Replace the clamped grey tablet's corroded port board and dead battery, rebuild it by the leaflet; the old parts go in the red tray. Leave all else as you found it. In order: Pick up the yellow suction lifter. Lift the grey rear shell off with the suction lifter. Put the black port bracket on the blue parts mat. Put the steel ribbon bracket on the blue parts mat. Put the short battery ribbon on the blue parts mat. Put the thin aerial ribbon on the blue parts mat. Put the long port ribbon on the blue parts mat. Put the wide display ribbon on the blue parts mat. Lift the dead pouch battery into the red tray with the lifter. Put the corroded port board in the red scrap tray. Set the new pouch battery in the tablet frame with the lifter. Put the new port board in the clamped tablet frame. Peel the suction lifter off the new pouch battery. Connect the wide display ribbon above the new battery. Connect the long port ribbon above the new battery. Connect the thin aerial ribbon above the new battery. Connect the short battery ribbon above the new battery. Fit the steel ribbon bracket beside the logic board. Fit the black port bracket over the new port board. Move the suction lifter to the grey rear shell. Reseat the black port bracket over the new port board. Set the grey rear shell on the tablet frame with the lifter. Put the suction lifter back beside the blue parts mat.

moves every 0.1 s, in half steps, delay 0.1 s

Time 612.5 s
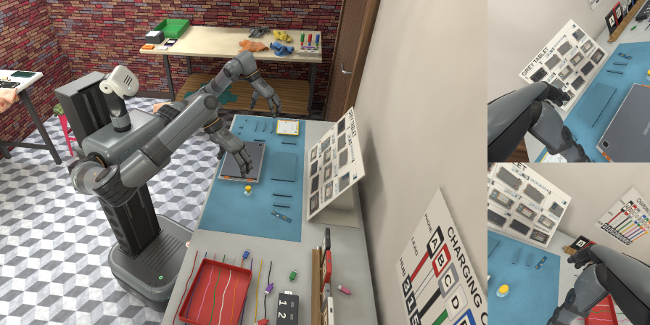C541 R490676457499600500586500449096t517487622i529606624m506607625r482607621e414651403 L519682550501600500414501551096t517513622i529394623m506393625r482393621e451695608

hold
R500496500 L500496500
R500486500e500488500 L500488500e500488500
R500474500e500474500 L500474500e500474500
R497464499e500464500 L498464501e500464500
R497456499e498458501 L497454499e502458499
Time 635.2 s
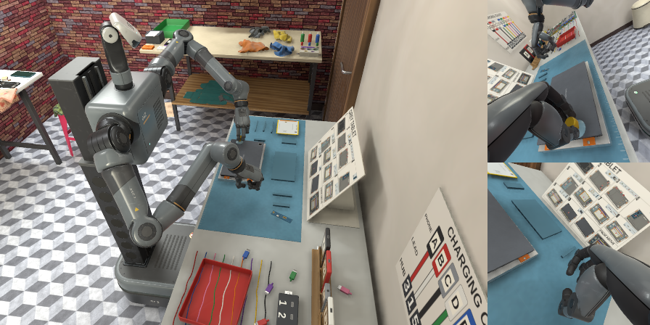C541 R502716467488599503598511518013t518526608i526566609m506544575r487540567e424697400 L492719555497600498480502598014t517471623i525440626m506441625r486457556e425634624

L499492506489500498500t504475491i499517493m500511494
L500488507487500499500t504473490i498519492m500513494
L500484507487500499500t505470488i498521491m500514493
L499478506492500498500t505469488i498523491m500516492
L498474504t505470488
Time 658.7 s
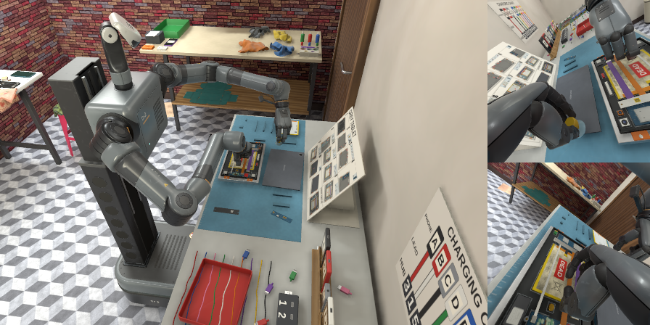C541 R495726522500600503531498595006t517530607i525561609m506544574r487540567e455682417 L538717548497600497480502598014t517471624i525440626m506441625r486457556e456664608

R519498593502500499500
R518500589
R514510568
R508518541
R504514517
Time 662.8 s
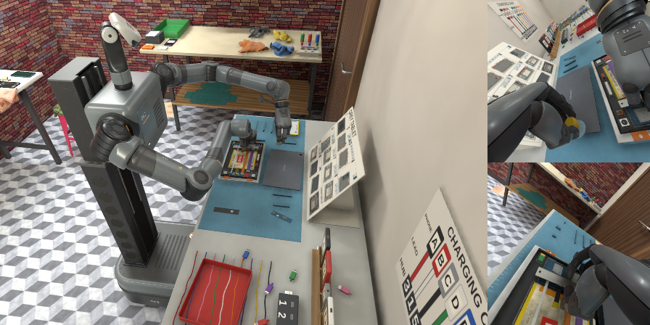C541 R499730546500600505531495595002t517533608i525558609m506544571r487541563e459684437 L538717548497600497480502598014t517471624i525440626m506441625r486457556e456664608

R499492498
R498490494
R494486473e502490470
R486482447
R479488421
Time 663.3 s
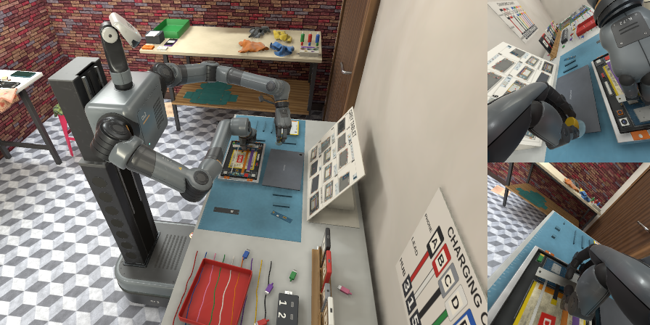C541 R498727542501600505531495595002t517533608i525558609m506544571r487541563e459682431 L538717548497600497480502598014t517471624i525440626m506441625r486457556e456664608

R475496401
R474500395 L501498497
R474502395
R475502397 L498500501
R472502396
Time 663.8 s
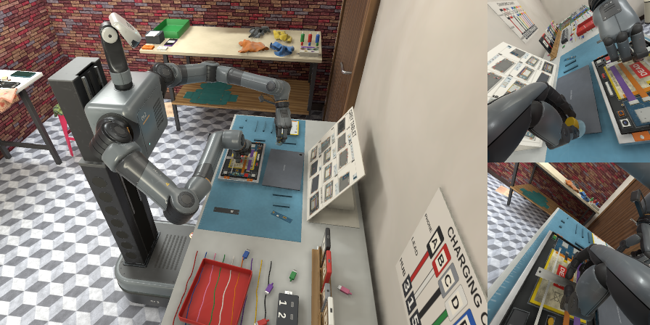C541 R492726515501600505531495595002t517533608i525558609m506544571r487541563e447681405 L538717548497600497480502598014t517471624i525440626m506441625r486457556e456664608

R472500396
R474500395498498501500
R475500394
R476504398
R479518413
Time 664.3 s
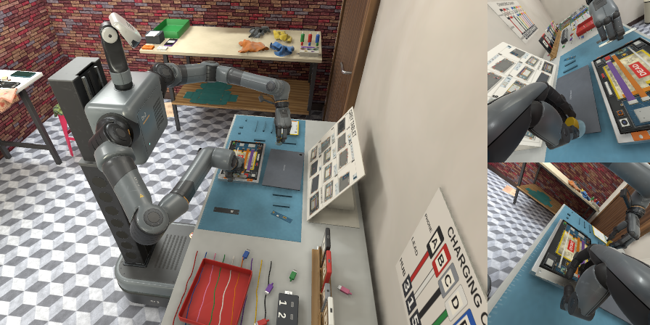C541 R485726486501600505530495595002t517533608i525558609m506544571r487541563e429671384 L538717548497600497480502598014t517471624i525440626m506441625r486457556e456664608

R485534433
R491546465
R498550489
R500536500
R501518502
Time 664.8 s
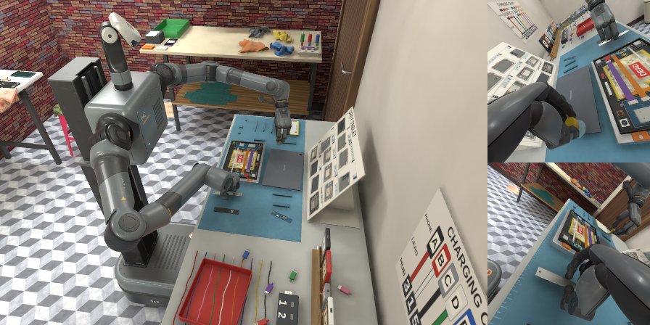C541 R482736474500600505530496595002t517533608i525558609m506544571r487541563e422671380 L538717548497600497480502598014t517471624i525440626m506441625r486457556e456664608

R500506500
hold
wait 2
Rt500503499i500498499
Rt501500500i500499500
Rt500499500i500501500
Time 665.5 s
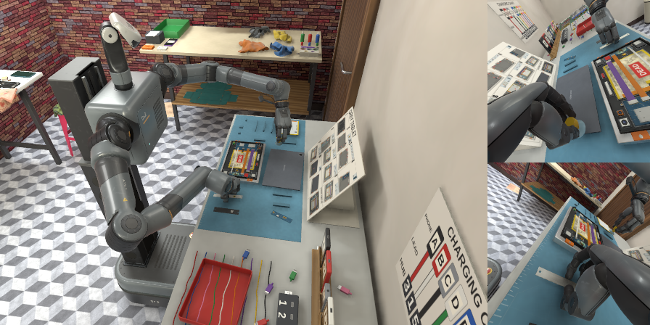C541 R482737475500600505530496595002t517533608i525558609m506544571r487541563e422671381 L538717548497600497480502598014t517471624i525440626m506441625r486457556e456664608

Rt500498500i500502500
Rt500497500i501503500
Rt500496500i501505500
Rt500491501i501510500m500500502r500500502
Rt500491501i501511500m500500503r500499503
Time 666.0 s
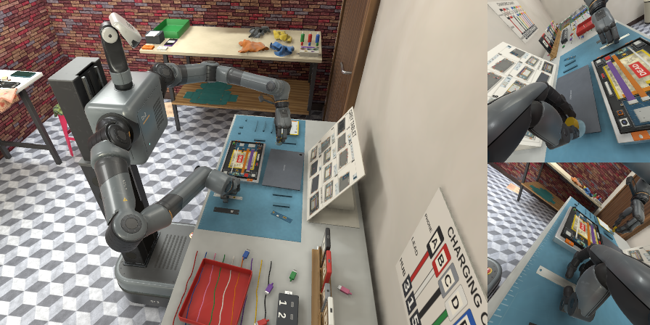C541 R482737475500600504530496595006t517530608i525561609m506544571r487541563e422671381 L538717548497600497480502598014t517471624i525440626m506441625r486457556e456664608

hold
Rt500497499m500500502
Rr500500501
hold
R500498500 Lt504466485i498524489
R500492500
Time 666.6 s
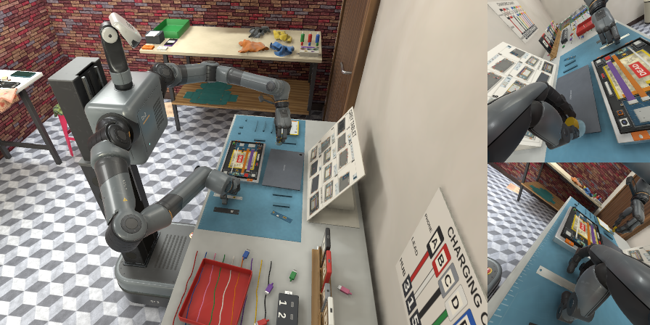C541 R482737475500600504530496595020t517521607i526572609m506544575r487540566e422671381 L538717548497600497480502598014t517471624i525440625m506441625r486457556e456664608

R500486500
R498482501
R498484501e505486497
hold
hold
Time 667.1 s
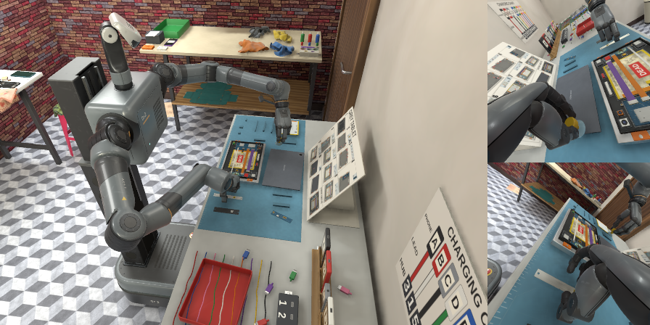C541 R482734475500600504530496595020t517521607i526572609m506544575r487540566e423668380 L538717548497600497480502598014t516471623i525441625m506441625r486457556e456664608

hold
R502472506t500502500i500497499
R503446515500502500500t500508500i499491499
R504458524500514500500t500512500i499488499
R505484530500528500500i499490500
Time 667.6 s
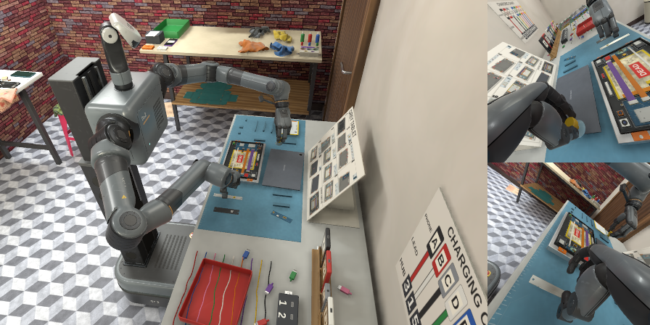C541 R482728476500600505531496595017t517523607i526569609m506544575r487540566e424667380 L538717548497600497480502598014t516471623i525441625m506441625r486457556e456664608

R508496538500536500500i500495500
R509500547500536500500t500495500
R510500551500536500500t501500498i500494497m500500498r500500498
R510500551500538500500t500498500i500499500m500500501r500500501
R510500551500538500500t500502500m500500501r500500501 Lt506466486
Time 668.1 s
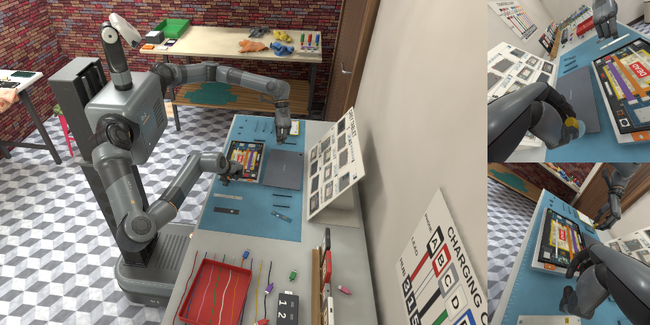C541 R485726489501600504561496579004t518531607i525557607m506544574r487540566e428683389 L538717548497600497480502598014t516471623i525441625m506441625r486457556e456664608

R510500551500536500500m500500501r500500501
R511500550499536498500t500505498i499496498m500500498r500500499
R510498551499538498500t500502500i500501500m500500499r500500499
R510498551500536500500m500500501r500500501
R510500551500536500500m500500501r500500501
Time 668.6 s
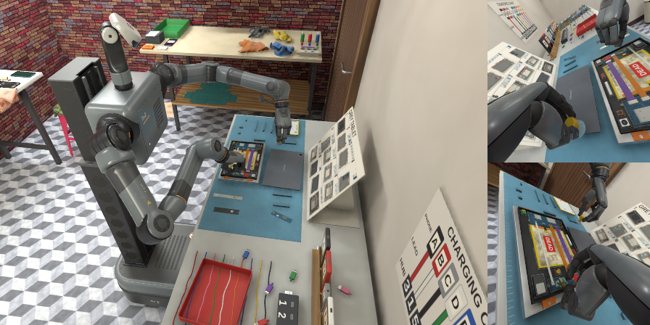C541 R488726503502600503585497552000t518534607i525557608m506544574r487540566e434696407 L538717548497600497480502598014t516471624i525440625m506441625r486457556e456664608

R510500551500536500500
R510500551500536500500
R510500551498536501500e526514579
R511500550498536501500e526508579
R510500551499536498500
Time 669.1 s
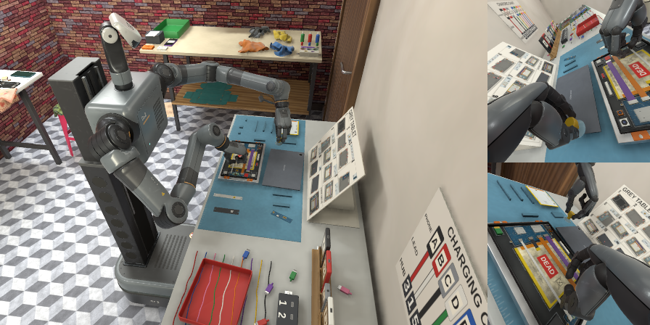C541 R491726517502600502598498520002t518533607i525559608m506544575r487540567e441702429 L538717548497600497480502598014t516471624i525440625m506441625r486457556e456664608

R509500549499538498500
R510498551500538500500
R509500549500536500500
R509500547500534500500e517480573
R510502544500532500500e524470561
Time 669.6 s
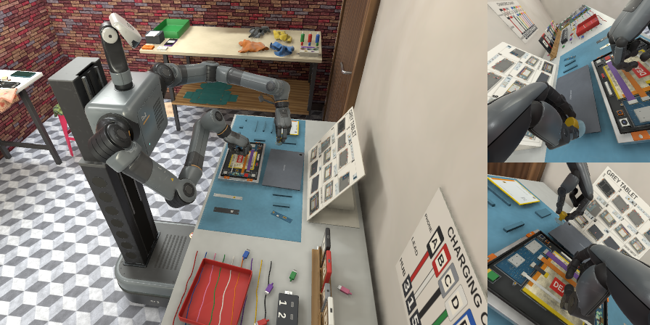C541 R493726531502600500599498484002t518533607i525559608m506544575r487540567e444701452 L538717548497600497480502598014t516471624i525440625m506441625r486457556e456664608

R508510531500522500500e522472541
R505516518500514500500e518480519
R501512509e512488507
hold
hold
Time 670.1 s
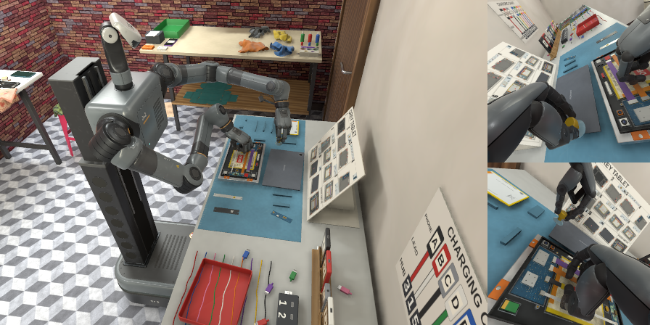C541 R495728537502600500595498469002t518533607i525559608m506544575r487540567e448696458 L538717548497600497480502598014t516471624i525440625m506441625r486457556e456664608

hold
R500508500
R499514498e507496493
R497514499500498500500e513490491
R500510500e510490493
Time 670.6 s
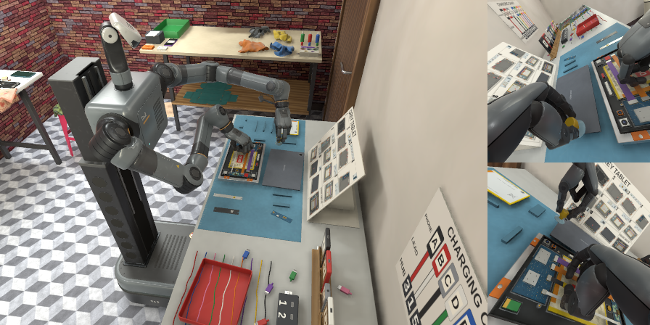C541 R495730537502600500595498469002t518533607i525559608m506544575r487540567e449695456 L538717548497600497480502598014t516471624i525440625m506441625r486457556e456664608

R500508500e509490496
Re509490496
hold
hold
R500500500
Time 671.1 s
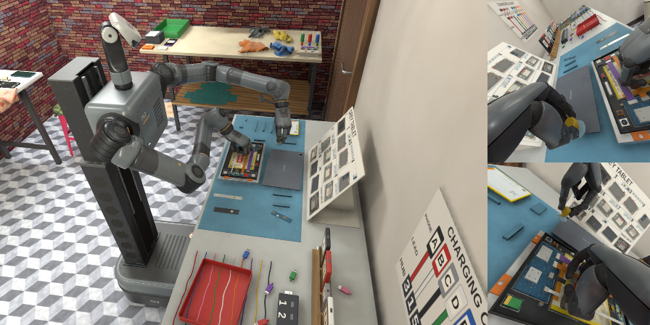C541 R495732537502600500595498470002t518534607i525559608m506544575r487540567e451694456 L538717548497600497480502598014t516471624i525440625m506441625r486457556e456664608

hold
Rt500503500i500498500
Rt500505500i500496500
hold
Rt500504500i500496500
Rt500500499i500499499
Rt501504497i500496497m500500498r500500498
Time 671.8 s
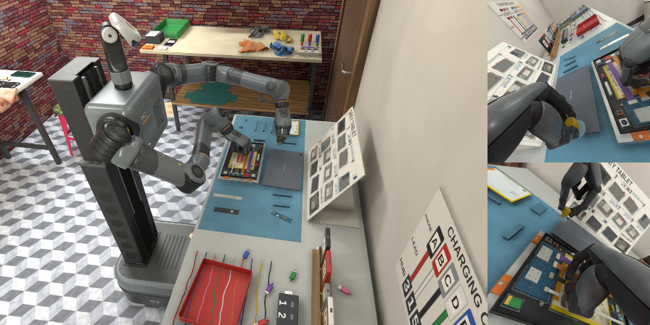C541 R495732537502600500595498470000t517536608i525556609m506544575r487540567e451694456 L538717548497600497480502598014t516471624i525440625m506441625r486457556e456664608

Rt501507496i499493495m500500497r500500497 Lt507466485
Rt501509496i499492496
Rm500500497r500500497
Rm500500497r500500497
Ri499491495m500500497r500500497
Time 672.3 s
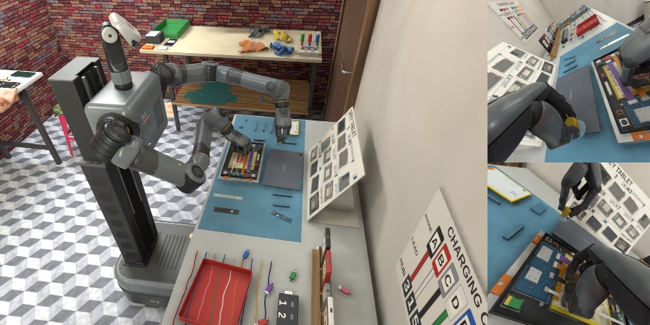C541 R495732537502600500595498470000t517536607i525556609m506544571r487540563e451694456 L538717548497600497480502598014t518471624i525440625m506442625r486457556e456664608

Rm500500497r500500497
hold
Rm500500497r500500497
R500498500e507494500
Rm500500497r500501498e512488499
R500496500
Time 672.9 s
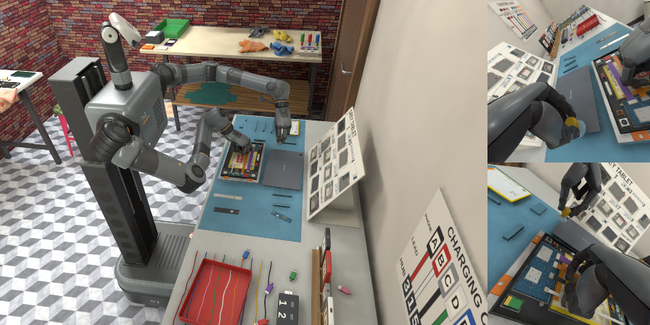C541 R495732537502600500595498470000t517536608i525556609m506544566r487540558e452692455 L538717548497600497480502598014t518471624i525440625m506442625r486457556e456664608

R499494503e512486499
Rm500501498r500501499e516484499
R501496502 Lt505466486
Re512486499
R498496501
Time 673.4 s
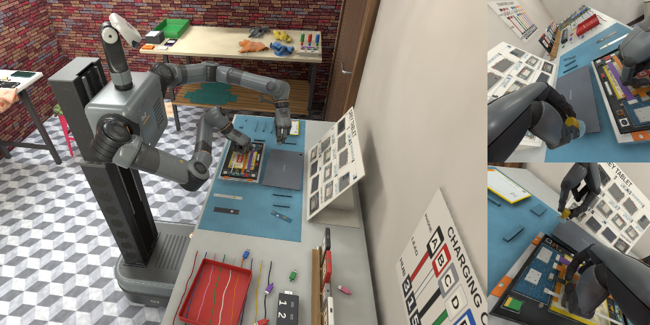C541 R495731537502600500595499470000t517536608i525556609m506545563r487542557e455689455 L538717548497600497480502598014t518471624i525440625m506442625r486457556e456664608

R499496498 L500500500
R499494498e504494499
R500494500
R500494500
R500492500
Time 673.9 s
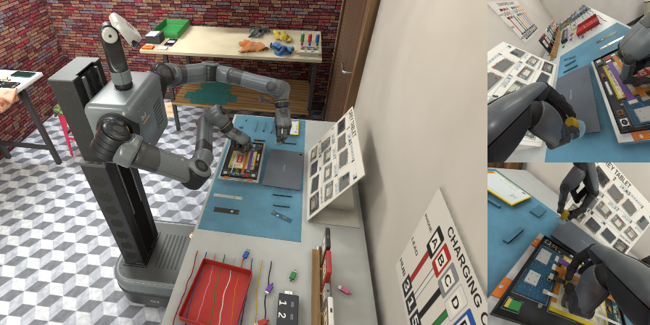C541 R495729537502600500595498470000t517536608i525556609m506545563r487542557e456688455 L538717548497600497480502598014t517471624i525440625m506442625r486457556e456664608

R498488494
R495484474
R492484452
R489490426
R487496408e492508412
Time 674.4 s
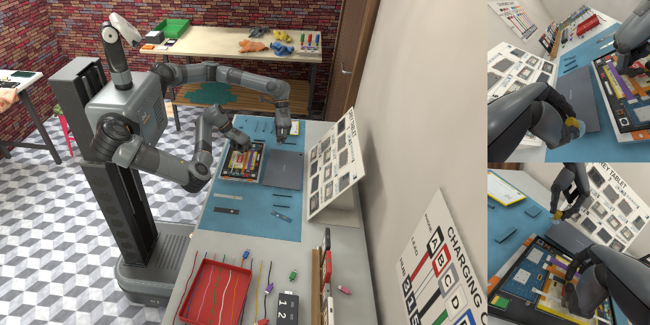C541 R494726530502600500595498470000t517536608i525556609m506545563r487542557e456689445 L538717548497600497480502598014t517471624i525440625m506442625r486457556e456664608

R484500400e488504405
R484500400e480502405
R484500400e471500406
R485500402e467494407 Lt504466486m500513494
R484502400e460488407
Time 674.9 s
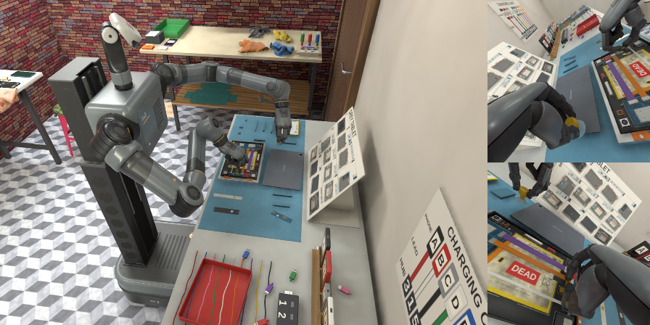C541 R490726502502600501595498470000t517536608i525556609m506545563r487542557e449689417 L538717548497600497480502598014t517471624i525440625m506441625r486457556e456664608

R485504405e454484413
R488518420e454486427
R491536443e462492451
R496546472e476502478
R499546491e488508496
